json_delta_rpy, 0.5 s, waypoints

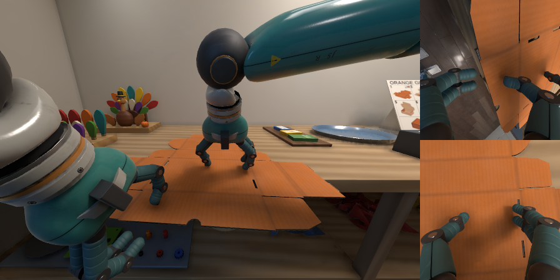R 526 -41 922, 48 -10 -87, -10 -99 5, 77, tips 0 -47 145, 12 47 147, -12 49 146. L 373 98 894, 47 -18 -86, 80 -32 51, 42, tips 0 30 129, 12 -28 130, -12 -29 131. Base. Head 0 17. Camera 199 0 1080, 96 0 -29, 0 -100 0

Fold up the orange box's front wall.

{"right": {"position": {"x": -0.8, "y": -2.5, "z": -17.6}, "rotation": {"roll": -1.0, "pitch": 1.3, "yaw": -0.1}, "grip": 0.57, "thumb": {"thumb_x": 0.0, "thumb_y": 1.9, "thumb_z": 0.3}, "index": {"index_x": 0.0, "index_y": -2.9, "index_z": -0.7}, "middle": {"middle_x": 0.0, "middle_y": -4.2, "middle_z": 0.6}}, "left": {"position": {"x": 31.0, "y": -5.3, "z": 15.8}, "thumb": {"thumb_x": 0.0, "thumb_y": -0.1, "thumb_z": 0.0}, "index": {"index_x": 0.0, "index_y": -0.3, "index_z": 0.1}, "middle": {"middle_x": 0.0, "middle_y": -0.3, "middle_z": -0.3}}, "head": {"pan": 0.2, "tilt": 0.1}}
